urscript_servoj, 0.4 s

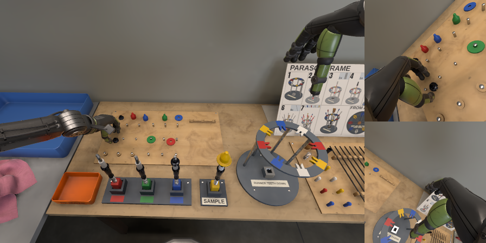R joints 106 63 -67 120 -96 98 -125, 423 -252 412, 0 0 -100, 100 0 0, 96, tips 15 -12 123, 21 106 124, 4 106 125, -13 107 122, -28 104 102. L joints 78 57 -108 95 48 -34 53, 534 285 37, 1 -1 -100, -98 19 -1, 37, tips 15 -21 124, 24 -73 126, 6 -73 125, -10 -40 66, -21 -39 60. Torso joints 419. Base. Head 0 49. Camera 101 0 620, 66 0 -75, 0 -100 0
servoj([1.8560, 1.0927, -1.1712, 2.0872, -1.6762, 1.7172, -2.1865]) # right
rq_move(0) # right
set_thumb([0.015, -0.012, 0.123]) # right
set_index([0.021, 0.106, 0.124]) # right
set_middle([0.004, 0.106, 0.125]) # right
set_ring([-0.013, 0.107, 0.122]) # right
set_little([-0.028, 0.104, 0.102]) # right
servoj([1.3643, 1.0022, -1.8802, 1.6571, 0.8332, -0.5867, 0.9166]) # left
rq_move(155) # left
set_thumb([0.015, -0.021, 0.124]) # left
set_index([0.024, -0.073, 0.126]) # left
set_middle([0.006, -0.073, 0.125]) # left
set_ring([-0.010, -0.040, 0.066]) # left
set_little([-0.021, -0.039, 0.060]) # left
set_torso([0.419])
set_base([0.000, 0.000, 0.0000])
set_head([-0.0012, 0.8500])

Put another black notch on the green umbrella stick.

servoj([1.3380, 0.9765, -1.9066, 1.6174, 0.7869, -0.5457, 0.9614]) # left
rq_move(173) # left
set_thumb([0.016, -0.026, 0.124]) # left
set_index([0.024, -0.070, 0.125]) # left
set_middle([0.006, -0.071, 0.125]) # left
set_little([-0.021, -0.039, 0.059]) # left
